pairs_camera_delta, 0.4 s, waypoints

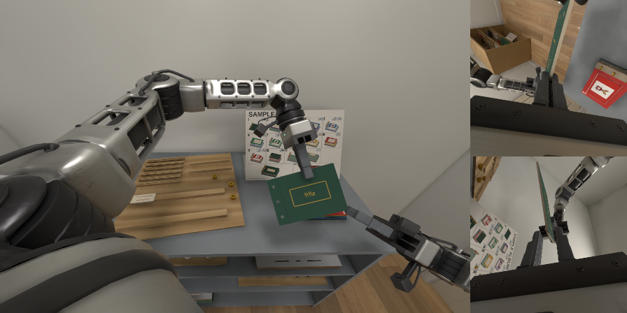R 284 136 369, -86 -48 13, -13 -3 -99, 22. L 177 41 387, 27 96 -7, 12 4 99, 3. Base. Camera 509, 0 -80 -60

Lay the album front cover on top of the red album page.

R: position x=-34 y=-19 z=+5 rotation rx=-0.2 ry=+0.0 rz=+0.0 | L: position x=+0 y=+0 z=+0 rotation rx=-0.3 ry=+0.2 rz=-0.3 grip=-3
